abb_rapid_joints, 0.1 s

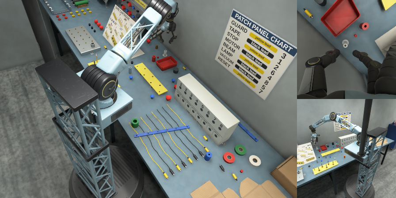R joints -7 65 25 58 -26 62 -94, 896 276 167, -1 0 -100, -58 82 0, 38, tips 0 -32 176, 30 123 158, 0 29 178, -30 123 158. Torso joints 672. Base. Camera -343 -671 1228, 49 43 -76, 71 -70 6
MoveAbsJ [-6.7,64.9,25.3,58.2,-25.8,62.0,-94.5], vmax, fine, tool0;
g_MoveTo 37.9;
Set_thumb [0.0,-32.0,175.7];
Set_index [30.3,123.2,158.4];
Set_middle [0.0,29.2,177.7];
Set_ring [-30.3,123.3,158.3];
Set_torso [672.1];
Set_base [0.0,0.0,0.0];

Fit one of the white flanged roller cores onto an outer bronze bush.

MoveAbsJ [-7.4,68.8,24.8,54.9,-26.6,60.7,-95.8], vmax, fine, tool0;
g_MoveTo 38.4;
Set_thumb [0.0,-32.5,175.9];
Set_index [30.3,125.3,156.3];
Set_middle [0.0,29.5,177.8];
Set_ring [-30.3,125.3,156.4];
